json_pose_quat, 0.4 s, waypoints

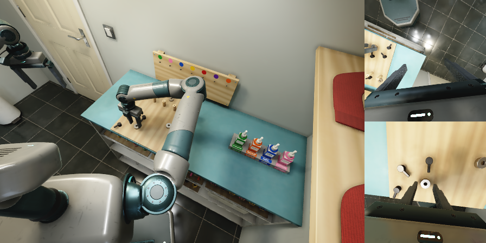R 550 -85 52, 0 0 -100, -54 -84 0, 52. L 640 290 306, 0 0 -100, 0 100 0, 128. Base. Camera -26 -279 894, 56 -9 -82, -11 -99 4
{"right": {"position": [0.550, -0.085, 0.052], "rotation": [0.001, -0.959, 0.284, 0.000], "gripper": 0.052}, "left": {"position": [0.640, 0.290, 0.306], "rotation": [0.001, 0.000, -1.000, 0.001], "gripper": 0.128}, "base": [0.000, 0.000, 0.000]}

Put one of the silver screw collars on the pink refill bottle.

{"right": {"position": [0.551, -0.088, 0.025]}, "left": {"rotation": [0.001, 0.000, -1.000, 0.000]}}
